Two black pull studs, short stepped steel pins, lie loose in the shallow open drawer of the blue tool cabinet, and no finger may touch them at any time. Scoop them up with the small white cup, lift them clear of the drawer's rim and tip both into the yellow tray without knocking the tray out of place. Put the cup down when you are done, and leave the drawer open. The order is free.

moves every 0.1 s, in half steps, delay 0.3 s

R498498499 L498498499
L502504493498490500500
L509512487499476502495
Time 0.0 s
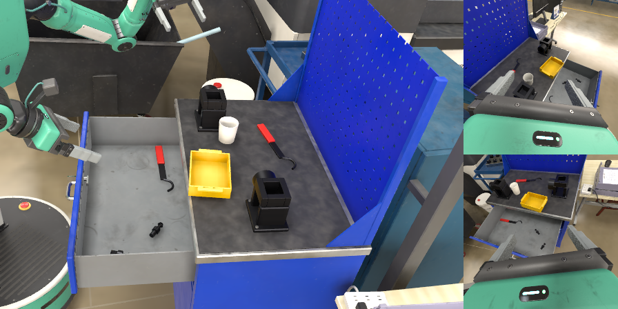C539 R441669455565562543556499417110e342698406 L486655591553550431417512446110e423707665

L514518482499466504500
L516520480497464505500
L516522480497464505500
L514520482497464505496
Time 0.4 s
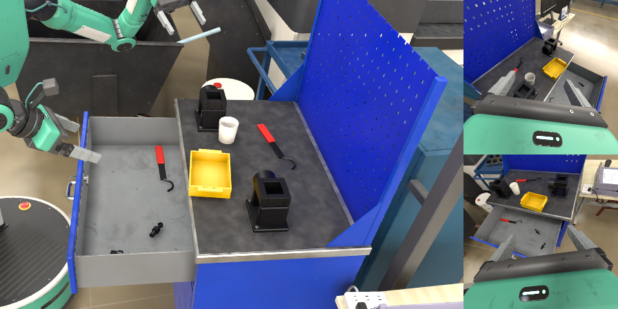C539 R442669455565562543556499417110e342698406 L488657589560550437424510436105e423707665

L515520484497464505500
L514520482497464505500
L512520483497464505500
L512520483497464505496e540480480
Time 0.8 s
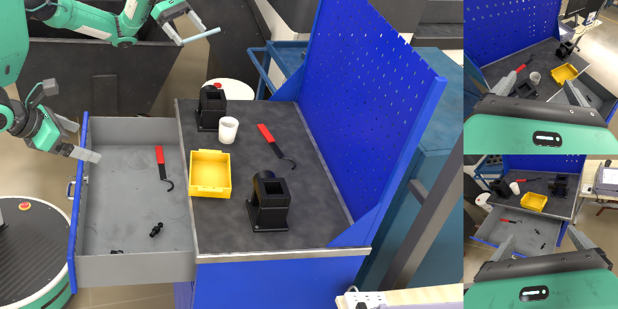C539 R442669455565562543556499417110e342698406 L492663585573552455445506417101e424703666

L512520483497464505500e545488466
L512522483498466507497e546492460
L512522483498466507500e545480466
L510520481497464505500e548470468
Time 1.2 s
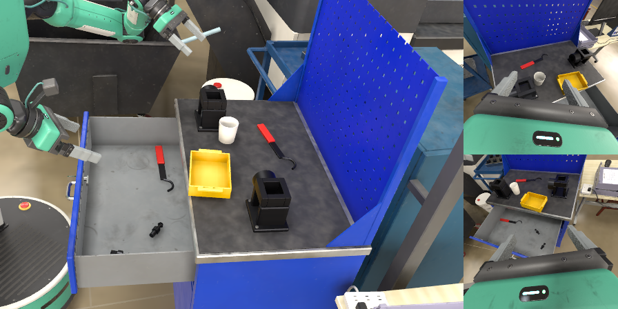C539 R441669455565562543556499417110e342698406 L496668581580554476470502405097e431698664

R496498501 L510520483497464505500e546472462
L510522483498464507496e545480458
L512526481498466507500e544482452
L514528480499466504497e539484451
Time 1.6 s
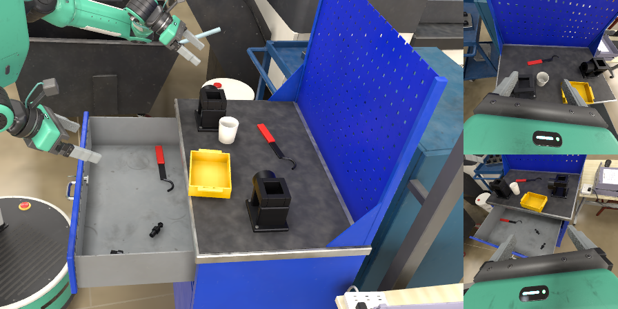C539 R442669455565562543556499417110e342698406 L499673577582557497497499400094e441693657

L515532478497466505500e540458461
L515536478497466505500e542418479
L518542481498466507500e540406480
L522550482498466507500e536422464
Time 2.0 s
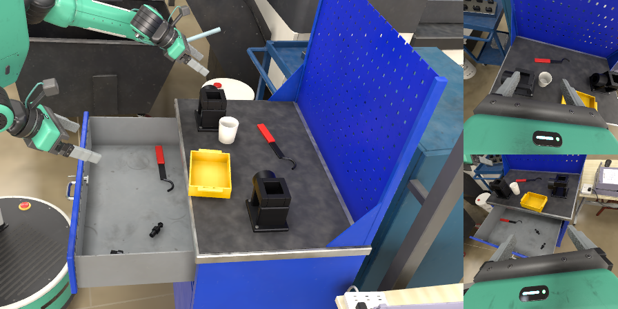C539 R442669455565562543556499417110e342698406 L502679573577561518524498403087e450689647

L526556479497464505495e535440450
L527560477497464505500e531466443
L531564474498466507497e528490431
L533570473498466507500e525498428
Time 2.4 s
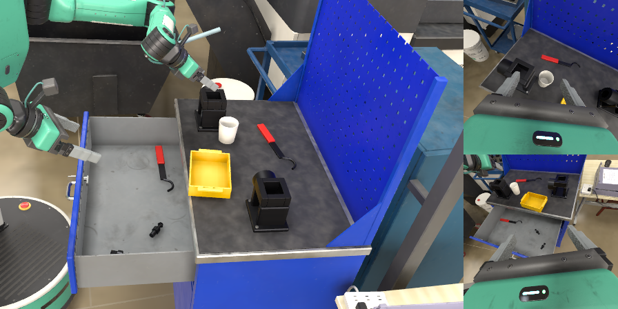C539 R441669455565562543556499417110e342698406 L508689568567564536549497413082e459671641

L533572473495464505497e524488424
L532570471495464505500e522480422
L529562474497470505500e518486423
L522548480499476502500e511492437
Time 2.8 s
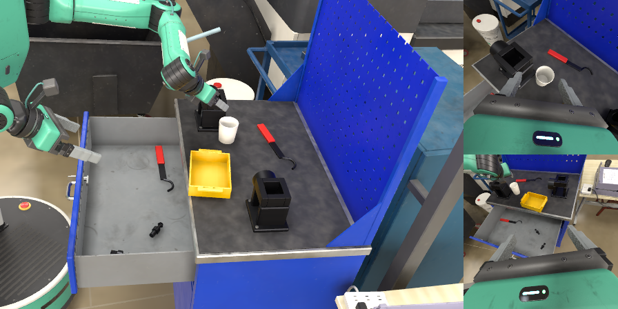C539 R442670455565562543556499417110e342698406 L515705562552568552571499430076e465666627

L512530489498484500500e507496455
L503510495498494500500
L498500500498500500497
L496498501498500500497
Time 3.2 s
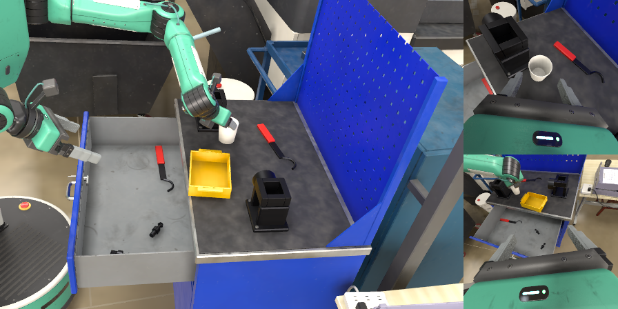C539 R442670454565562543556499417110e342698406 L522717557537570561585500448076e469663611

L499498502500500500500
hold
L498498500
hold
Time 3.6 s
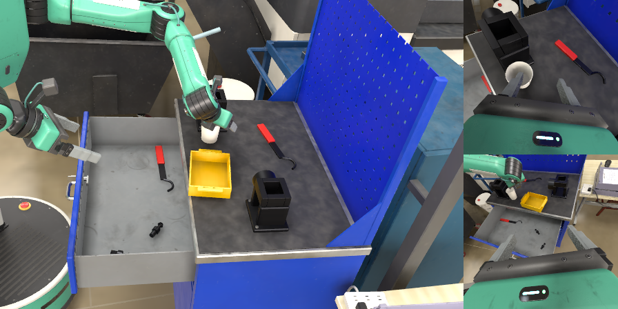C539 R441669455565562543556499417110e342698406 L522718557536571561586500449073e469663610

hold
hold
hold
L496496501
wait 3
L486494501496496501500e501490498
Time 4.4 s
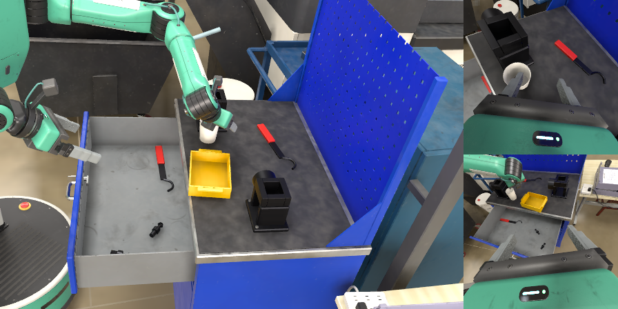C539 R441670455565562543556499417110e342698406 L522718557536571561586500449073e469663610

L469490501491490504500e502476501
L455484501487484505500e501472506
L445486501485482508500e499478513
L451498504487484507500e499478513
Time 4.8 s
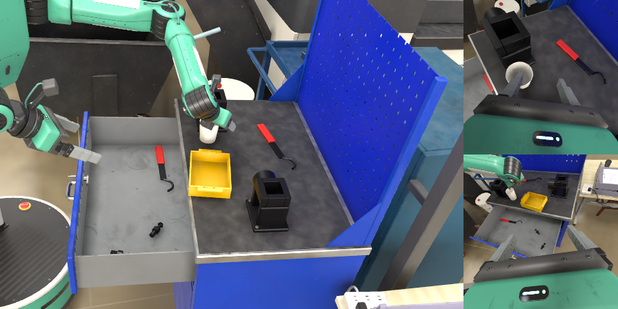C539 R442670455565562543556499417110e342698406 L520717557534572560587500451073e469662610

L465512509489486505500e500484508
L483528515e499502506
L496540517497496503500
L501548522
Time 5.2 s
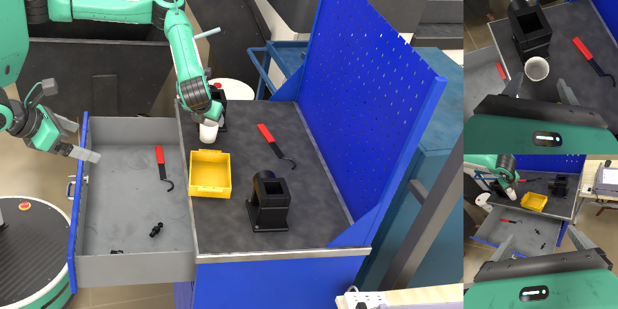C539 R441670455565562543556499417110e342698406 L510717558524579556592499462073e469656614

L505544521
L505536519
L504530517
L505528519
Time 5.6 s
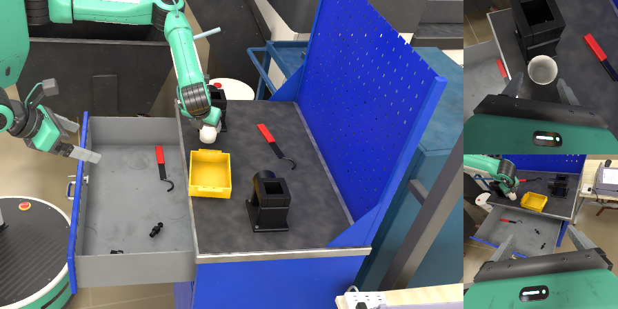C539 R441669455565562543556499417110e343698406 L509726562521581555594500465073e468658617

L504526517
L500514510
hold
L498498500
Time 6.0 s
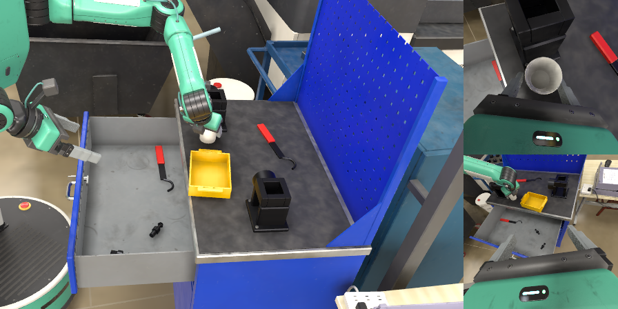C539 R441669455565562543556499417110e343698406 L511733566521581555593500465073e468661619

L498498500500500500460
L498498500500500500460
L498498500500500500460
L498498500500500498490
L498498500500500498490
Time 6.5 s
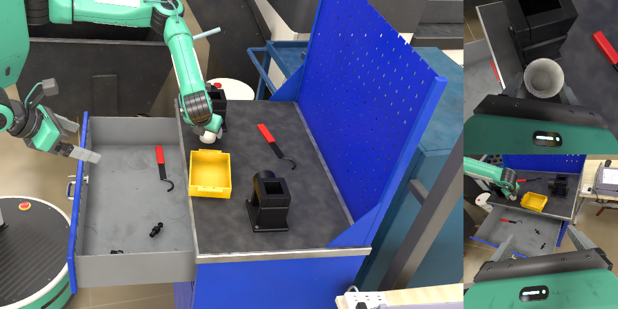C539 R441669455565562543556499417110e343699406 L511735566521581555593500464070e467662619

L498498500500500500490
hold
hold
hold
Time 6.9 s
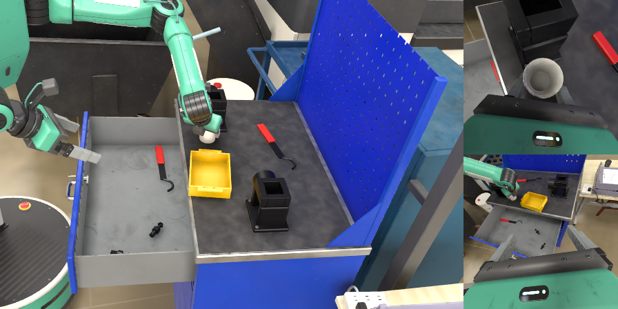C539 R441669455565562543556499417110e343699406 L511735566521581555593500464058e467662619

hold
L493482498498506500500
L488468495494512501500
L481468488491520504500
R496498501 L475480483487528507500
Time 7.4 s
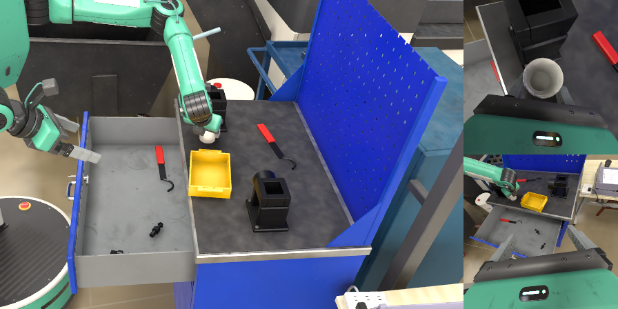C539 R441670455565562543556499417110e343699406 L511734566521581555593500464058e467662619

L473488482487532507500
L470490481486534510500e492486527
L470492481486534510500
L469494483488532511500
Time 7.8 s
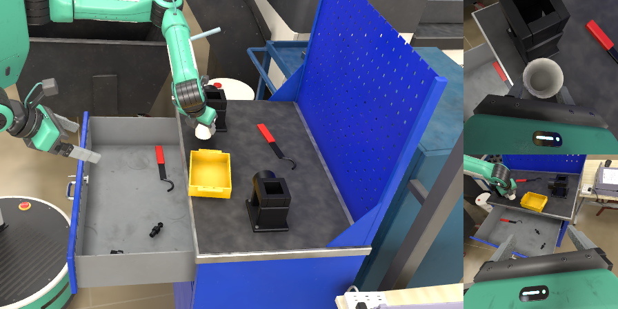C539 R441670455565562543556499417110e342699406 L507729563527586544585500448058e466659625

L469498483488532511500
L470496481488534511500
L470496481491534513500
L471496482491534513500
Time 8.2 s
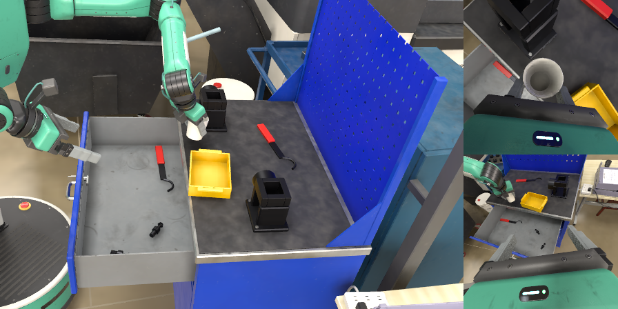C539 R441670455565562543556499417110e342698406 L500728559529591529569500428058e464657631

L471498484493532512500
L469500483493534514500
L471502482493534514500
L471504484495532514500
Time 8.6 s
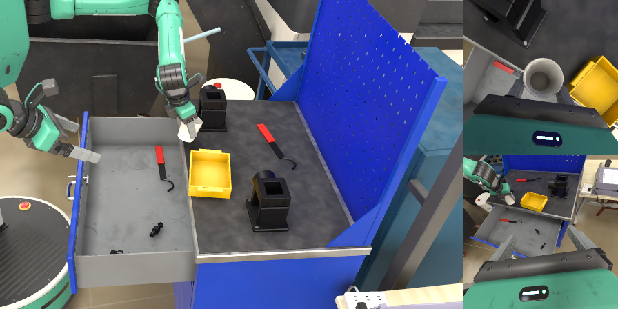C539 R441670455565562543556499417110e342698406 L494727555526595514548500412058e462657636

L473508484496532516500
L473512484496534516500
L475514483498534515500e504504491
L476516485499534515500e506504484
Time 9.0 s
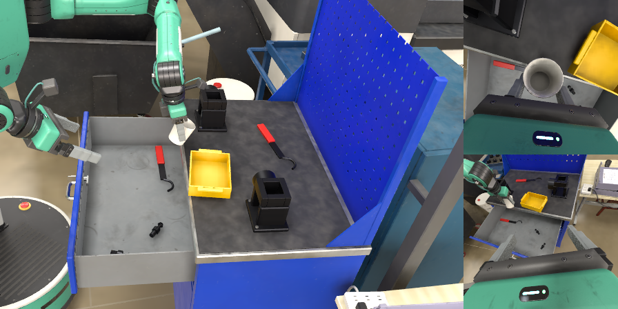C539 R441670455565562543556499417110e342698406 L488729551518598505524500403058e461658639

L476518485499534515500e506508484
L476520485499532515500e508506482
L478520487501532514500e509510477
L478520487501534514500e509510477
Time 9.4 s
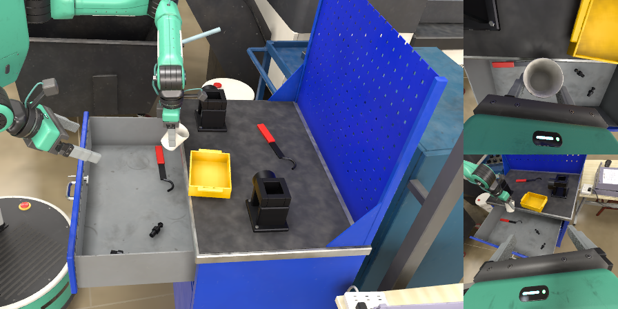C539 R441669455565562543556499417110e342698406 L483732548507600500498500400058e462659638

L478522487503534514500e510514473
L478522487505534513500e511514469
L478522487505534513500
L478522487505534513500
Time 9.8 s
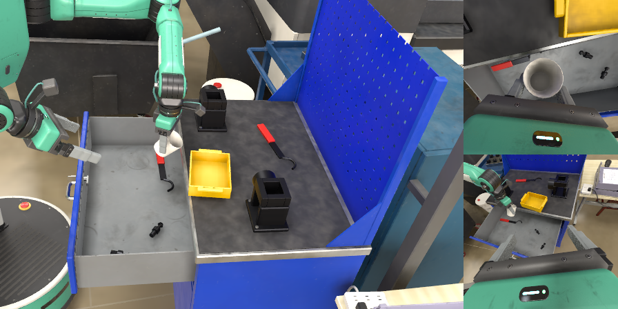C539 R441670455565562543556499417110e342698406 L479737545496600501472500404058e463660634

L478524487507534511500
L481524488507532511500
L481524488509532512500
L481524488509534512500
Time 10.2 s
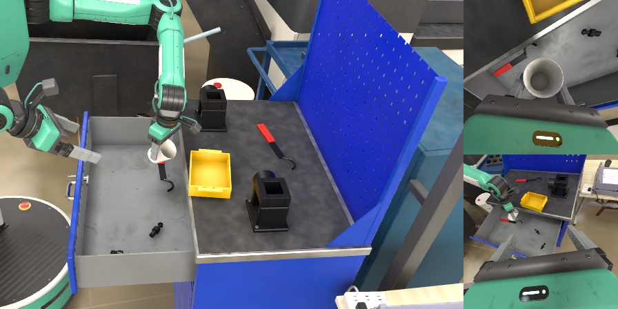C539 R441670455565562543556499417110e342698406 L474743542487599508448500415058e465663627

L481524490509534510500
L483524490510534508500
L485524489512532507500
L485526489515532509500
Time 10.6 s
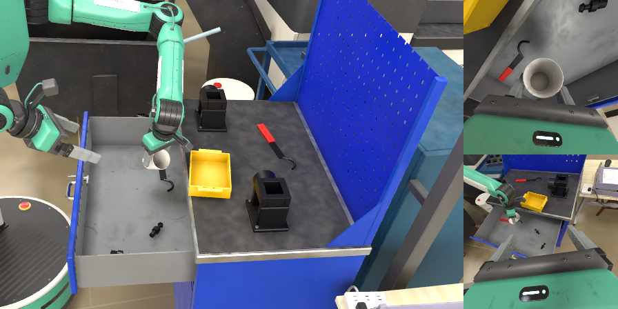C539 R441670454565562543556499417110e342698406 L470749539482597518428500431058e467667618

L485526489515534509500
L485526491514532507500
L485524491514532507500
L488522493514528505500
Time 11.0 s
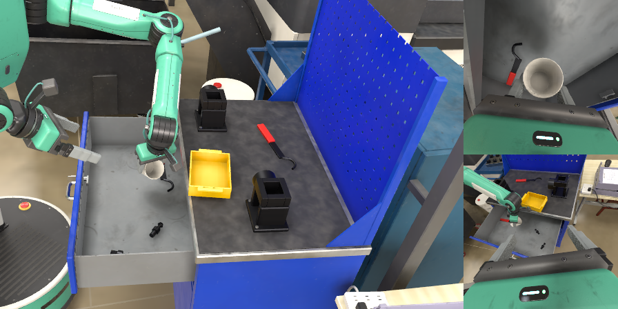C539 R441670454565562543556499417110e342698406 L467755537482593533413500451058e468670607

L493514496509518502500
hold
hold
hold
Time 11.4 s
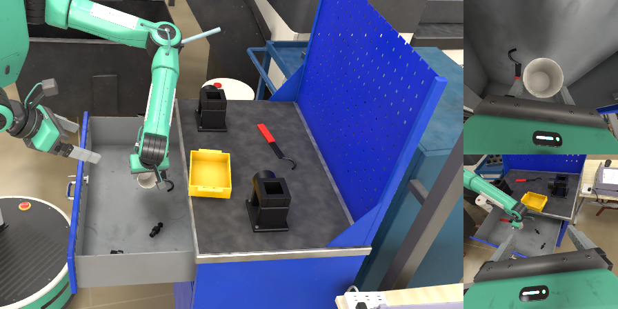C539 R441670454565562543556499417110e342698406 L464760534487588546404500472058e468673595

L495508497504510501500
L492518492511522503500e496506451
L489522490515528502500
L491522490515528501500
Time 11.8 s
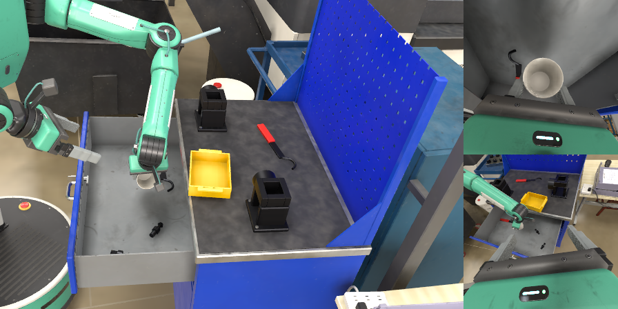C539 R441669455565562543556499417110e342698406 L465761535488588547404500474058e468674594

L490522492515528501500
L490522492516528500500
L490524492516530500500
L492524492516530498500
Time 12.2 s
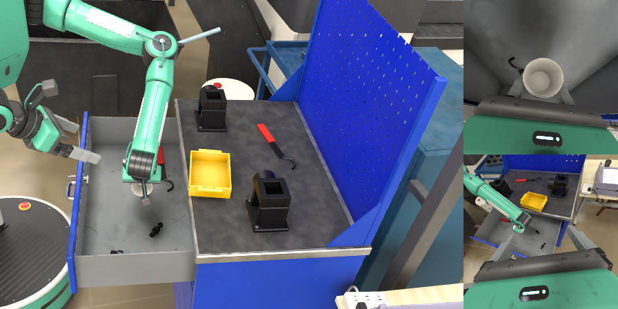C539 R441670454565562543556499417110e342698406 L463766532497582558400500494058e467676583

L491522490516528498500
L492522492514528497500
L490524492514528497500
L492520492514524497500
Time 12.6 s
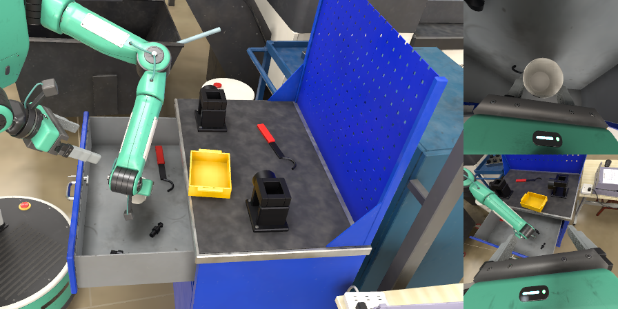C539 R441670454565562543556499417110e342698406 L461771530510574566401500514058e463679572

L495510495507514496500
L498502500
hold
hold
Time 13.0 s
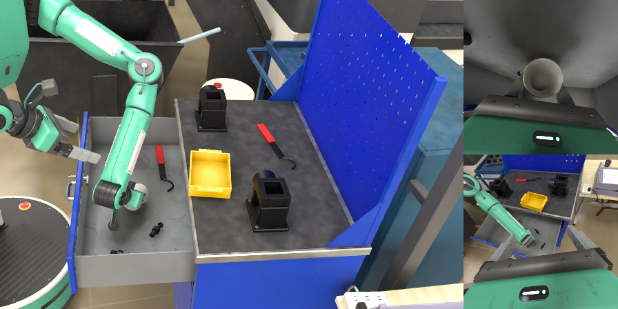C539 R441670454565562543556499417110e342698406 L459777528526565571406500535058e458683562

hold
hold
L499502502
L499504502
L500506502
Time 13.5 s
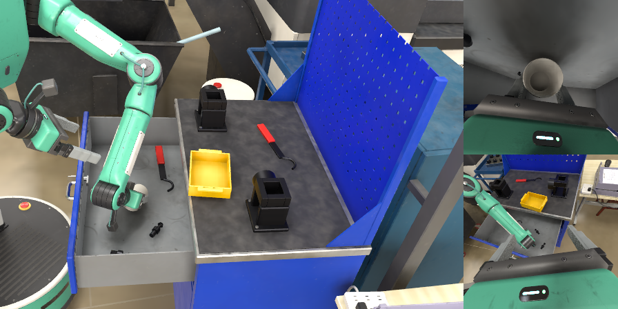C539 R441670454565562543556499417110e342698406 L459777528527566571406501535058e458684561

L500506500
L498506500
L499506502
L499506502
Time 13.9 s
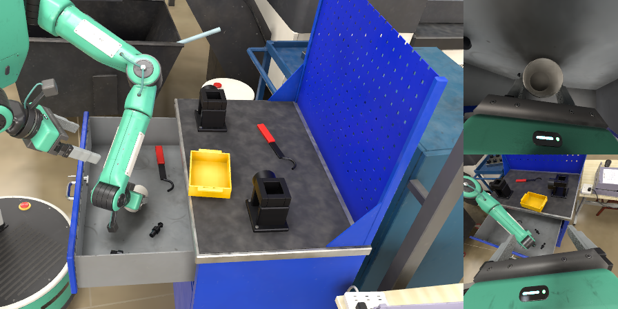C539 R441670454565562543556499417110e342698406 L459778528527566571406500535058e458684561

L499498502
hold
hold
hold
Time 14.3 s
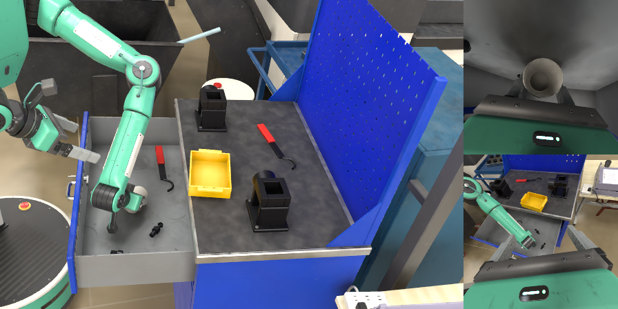C539 R441669454565562543556499417110e342698406 L459779528527566570406501535058e457685561

hold
hold
L500498502500500500510
hold
hold
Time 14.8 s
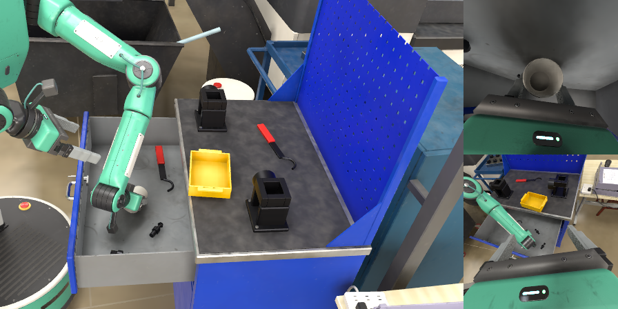C539 R441670454565562543556499417110e342698406 L459779528527566571406501535058e457685561

hold
L499500502495500503500
L499502502478500510500
L499502502460500514500
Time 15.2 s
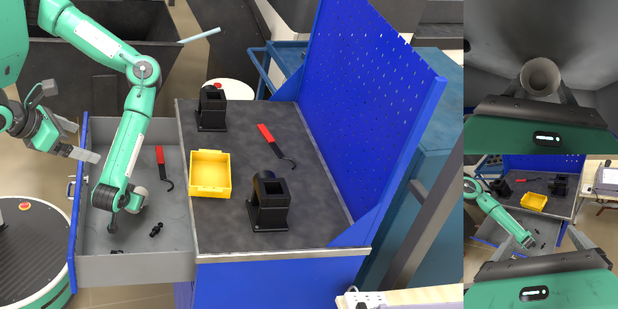C539 R441670454565562543556499417110e342698406 L459779528527565571406500535068e457685561

L499502502451500518500
L498502499443500520500
L498502499441498521500
L498500499442498523500
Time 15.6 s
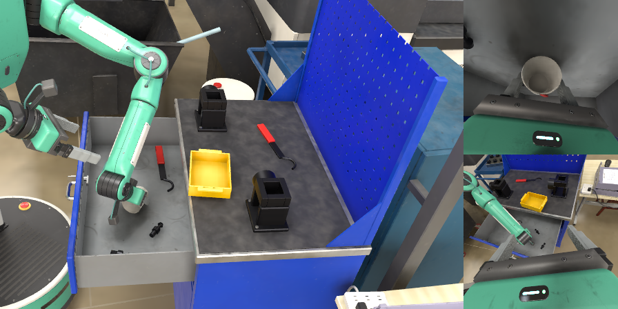C539 R441670454565562543556499417110e342698406 L459780528521581555407500536068e462682569

L498500499442500523500
L498502499442500523500
L498502499442500523500
L497500497442500523500
